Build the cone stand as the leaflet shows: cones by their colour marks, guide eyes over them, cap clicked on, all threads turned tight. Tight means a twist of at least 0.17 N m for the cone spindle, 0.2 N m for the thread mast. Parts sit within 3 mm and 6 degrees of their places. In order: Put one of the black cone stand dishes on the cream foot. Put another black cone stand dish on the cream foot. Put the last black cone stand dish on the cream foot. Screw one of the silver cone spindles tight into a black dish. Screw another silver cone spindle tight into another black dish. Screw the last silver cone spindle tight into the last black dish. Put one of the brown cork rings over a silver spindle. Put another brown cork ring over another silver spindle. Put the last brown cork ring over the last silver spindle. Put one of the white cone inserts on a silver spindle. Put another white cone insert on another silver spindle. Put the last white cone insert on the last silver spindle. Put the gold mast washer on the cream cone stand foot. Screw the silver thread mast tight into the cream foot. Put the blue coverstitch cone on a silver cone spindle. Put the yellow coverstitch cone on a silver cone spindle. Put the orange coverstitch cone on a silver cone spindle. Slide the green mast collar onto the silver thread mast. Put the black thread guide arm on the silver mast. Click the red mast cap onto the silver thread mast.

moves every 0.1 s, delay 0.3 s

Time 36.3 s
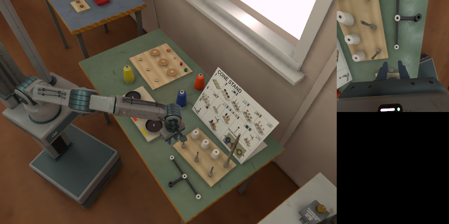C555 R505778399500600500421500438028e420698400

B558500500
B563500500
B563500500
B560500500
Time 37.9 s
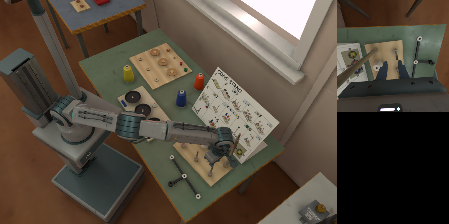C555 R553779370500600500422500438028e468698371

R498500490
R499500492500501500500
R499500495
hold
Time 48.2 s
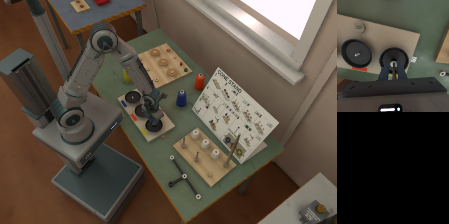C555 R480797437501600500579500439021e439660446

R500499500500455500500
R500499500500448500500
R500500500500444500500
R500500499500444500500
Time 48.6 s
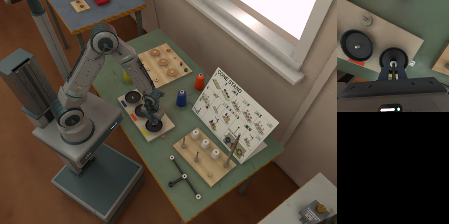C555 R480797437500600500593500464021e440660443

R500500500500444499500
R500499500500444499500
R500499499500444500500
R500500499500444500500
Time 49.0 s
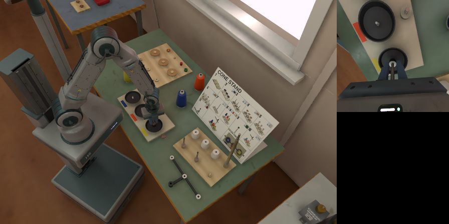C555 R480797437500600500590500544021e443659436

R500500499500444500500
R500500500500444500500
R500500500500444500500
R500500499500444500500
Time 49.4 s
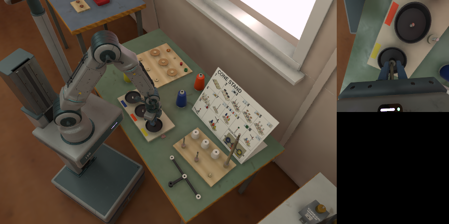C555 R480797437500600500529500596021e444658429

R500500499500444500500
R499500499500444500500
R500500500500444500500
R500499500500444500500
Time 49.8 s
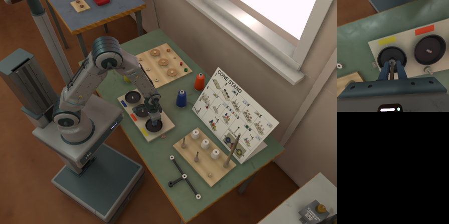C555 R480797437500600500449500586021e447658421

R500500499500444500500
R500500499500444500500
R500500500501444500500
R500499500501444500500
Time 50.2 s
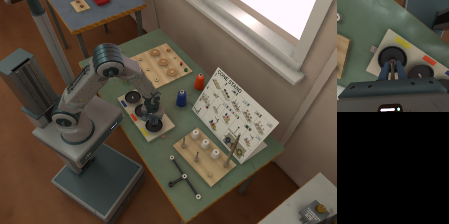C555 R480797437500600499402500521021e449659413

R500500499500444500500
R500500499500446499500
R500500500500452499500
R500500500500461500500
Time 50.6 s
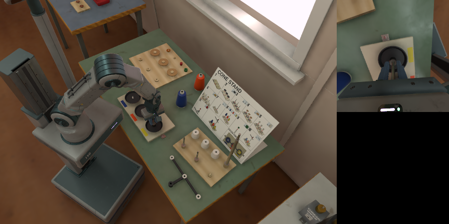C555 R480797437499600500419500442021e451662404

R500500500500477500500
hold
R499500500500499500500
hold
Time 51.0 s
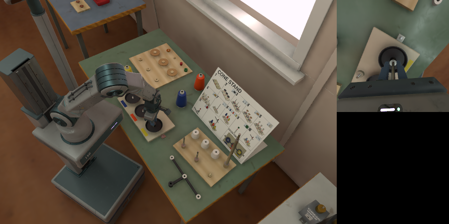C555 R480797437500600500470500405021e453665396

R500500500500500500479
hold
hold
hold
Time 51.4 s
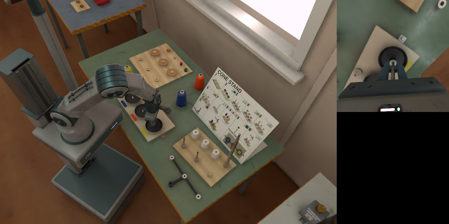C555 R480797437500600500473500404019e453665396

R500500500500508500500
R500500500500523500500
R500500500500538500500
R500500500500549500500
R500500500500555500500
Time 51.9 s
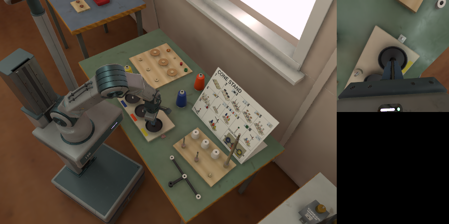C555 R480797437500600500469500405007e453665396

R500500500500556500500
R500500500500556500500
R500500500500556500500
R500500500500556500500
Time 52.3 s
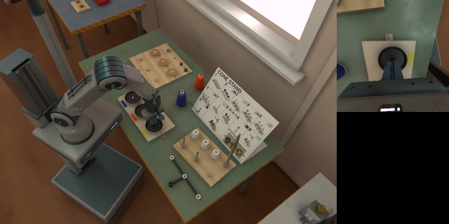C555 R480797437500600500417500444007e451662403

R500500500501556500500
R500500500501556500500
R500501500500556500500
R500501500500556500500
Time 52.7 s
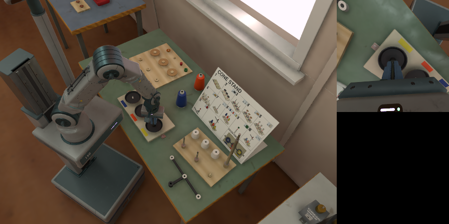C555 R480797437500600500403500523007e449659412

R500501500501557500500
R500501500501556500500
R499501499500556500500
R499501499500556500500
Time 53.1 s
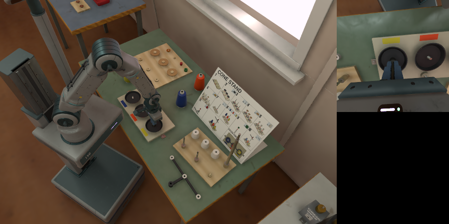C555 R480797437500600500451500587007e447658420

R499501499501556501500
R499501499501556501500
R499501499500556501500
R499501499501556501500
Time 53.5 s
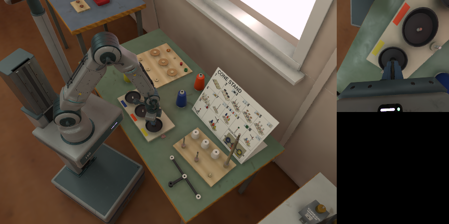C555 R480797436500600500531500595007e445658427

R499501499501556501500
R499501499501556501500
R499502499500556501500
R499502499500552501500
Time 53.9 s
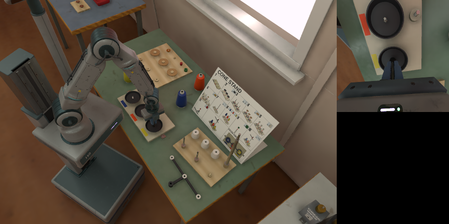C555 R480797436500600500595500532008e442658437

R499502499500545501500
R499502499500532501500
R499502499500515501500
R499502499500503501513
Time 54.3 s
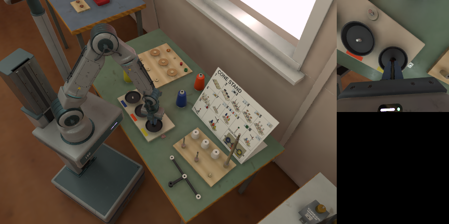C555 R480797436500600500593500463008e441659442

hold
hold
hold
hold
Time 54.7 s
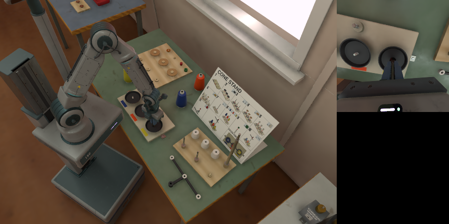C555 R480797436500600499578499438020e440660445

hold
R500500500501485500500
R500499500501468499500
R500499499500455499500
R500499500500448499500
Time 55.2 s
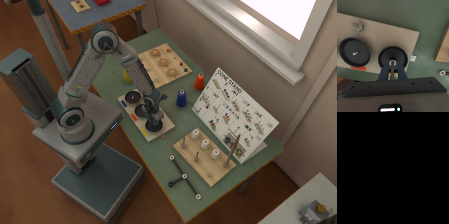C555 R480797436500600500579500439021e440661445

R500500500500444500500
R500500500500444500500
R500500500500444499500
R500499500500444499500
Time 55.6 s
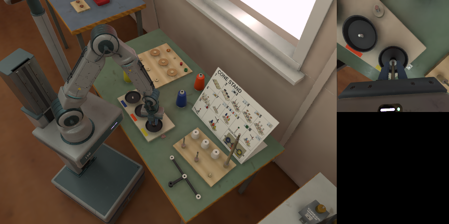C555 R480797436500600500600500494021e442659439

R500499500500444500500
R500500500500444500500
R500500500500444500500
R500500500500444500500
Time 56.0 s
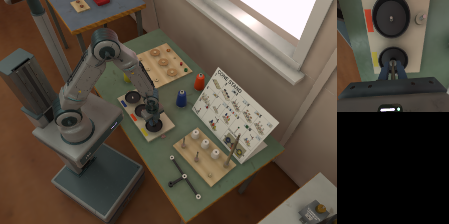C555 R480797436500600500572500569021e444658431

R500500500500444500500
R500500500500444500500
R500500500500444499500
R500500500500444499500
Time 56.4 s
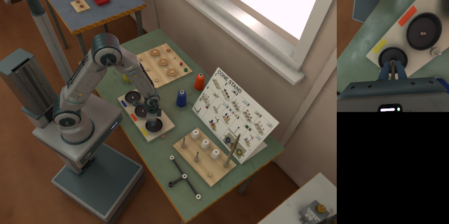C555 R480797436500600500498500600021e446658424

R500500500500444500500
R500500499500444500500
R500500500500444500500
R499500500500445500500
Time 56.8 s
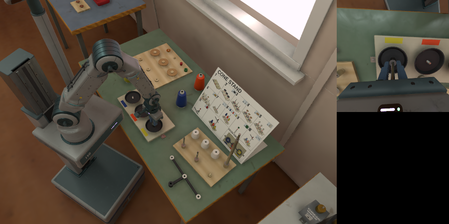C555 R480797437500600500425500566021e448659417

R500499500500445500500
R500499499500444500500
R500500500500444500500
R500500500500445499500
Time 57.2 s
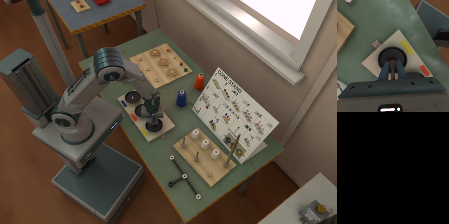C555 R480797437500600500401500490021e450660409

R500500500500451499500
R500500500500461500500
R500500501500477500500
hold
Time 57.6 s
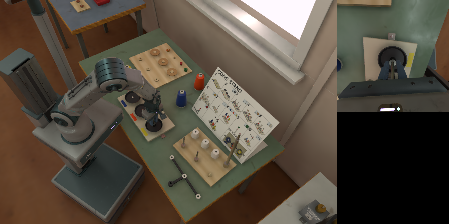C555 R480797437500600500439500421021e452663400

hold
R500500499
R500500499500500500479
hold
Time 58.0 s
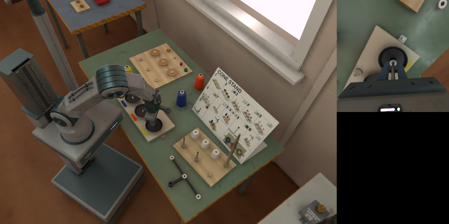C555 R480797437500600500473500404021e453665396

hold
hold
R500500500500509500500
R500500500500523500500
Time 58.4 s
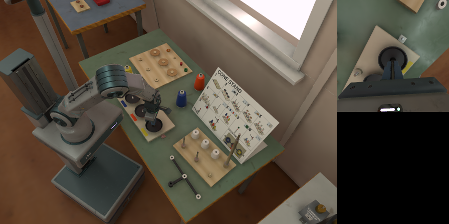C555 R480797437500600500473500404007e453665395

R500500500501538501500
R500500500501549501500
R500500500501554500500
R499500500501556500500
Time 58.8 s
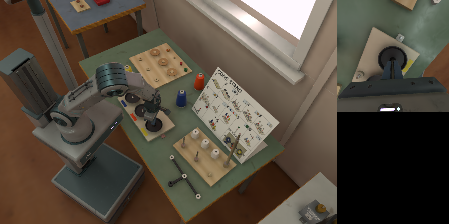C555 R480797437500600500459500409007e453664397

R499501500501556500500
R499501500501556500500
R500501500501557500500
R500501500501557500500
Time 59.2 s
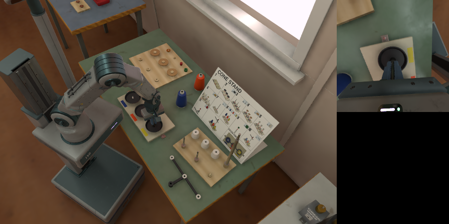C555 R480797437500600500407500462007e451661406

R500501500501556500500
R500501500501556500500
R500501500501556500500
R500501499501556500500
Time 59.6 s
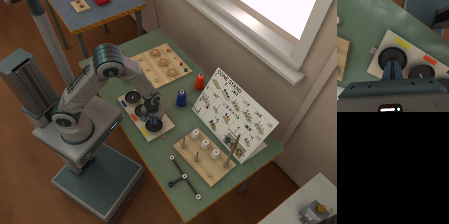C555 R480797437500600500410500543007e449659414

R500501499500556500500
R499501499500556501500
R499501499501556501500
R499501499501556501500
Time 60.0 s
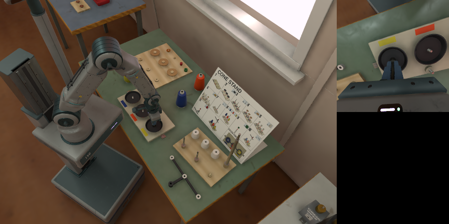C555 R480797436500600500470500595007e446658422

R499501499501556501500
R499502499501556501500
R499502499501556501500
R499502499501556501500
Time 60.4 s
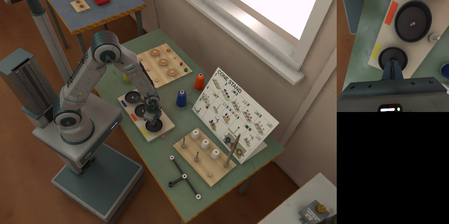C555 R480797436500600499558500581007e444658431

R499502499501557501500
R499502499501557501500
R499502499501552501500
R499502499501545501500
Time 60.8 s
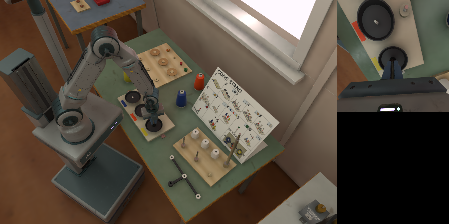C555 R480797436500600499597500523007e442659437

R499502499501531501500
R499502499500515501500
R499502499500504501513
hold
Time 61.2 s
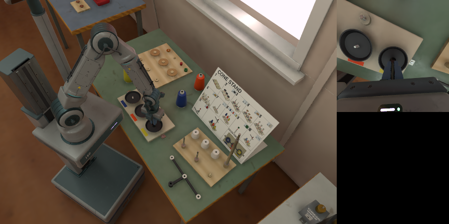C555 R480797436500600500586500449008e440660444

hold
R499500500501499500500
hold
hold
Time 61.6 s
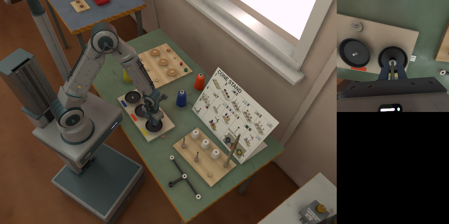C555 R480797436500600500578500438020e440661445

R500500500
hold
hold
R500500500500484500510
R500501500499468500500
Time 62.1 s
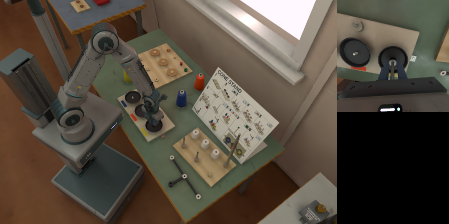C555 R480797436500600500579500438020e441660444

R500501499500455499500
R500500500500448499500
R500500500500444499500
R500500500500444500500
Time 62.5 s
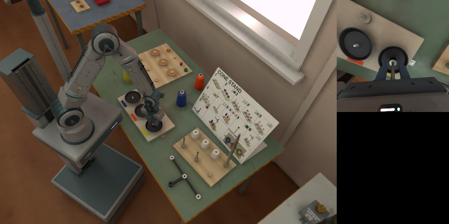C555 R480798436500600500594500465030e441660443

R500501500500444500500
R500501500500444500500
R500500500500444500500
R500500500500444499500
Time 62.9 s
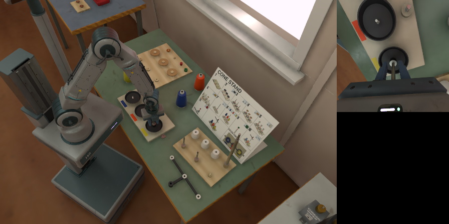C555 R480798436500600500590500544030e443659435

R500500500500444499500
R500501500500444500500
R500501500500444500500
R500501499500444500500
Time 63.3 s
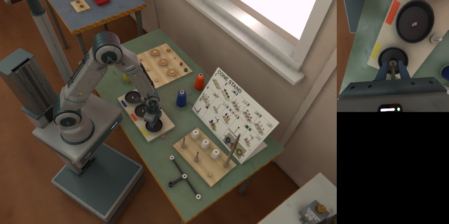C555 R480798436500600500528500596030e446659428

R499500500500444500500
R500501500500444500500
R500501500500444500500
R500501500500444500500
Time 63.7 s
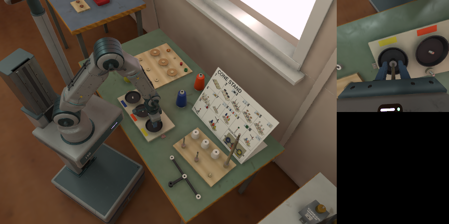C555 R480799436500600500449500586030e448659421

R500500500500444499500
R500500500500445499500
R500501500500445500500
R500501500500444500500
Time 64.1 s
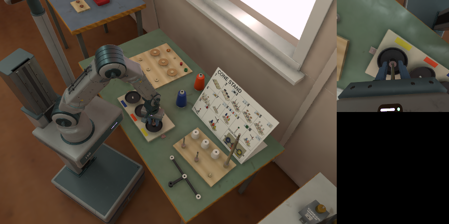C555 R480799437500600500402500520030e450661413

R500501500500444500500
R500501500500445500500
R501501500500451500500
R500501500500461500500
